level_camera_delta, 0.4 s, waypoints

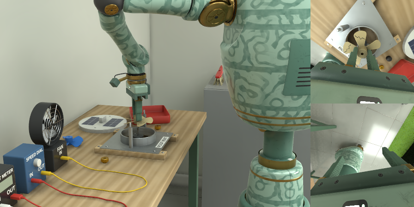R 601 554 1761, 0 100 0, 97 0 25, 110. L -69 432 1405, 0 100 0, -33 0 94, 26. Base. Camera 545, 0 27 96, 100 1 0

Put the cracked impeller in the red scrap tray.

R501500500 L500440540500500500474 B500500500
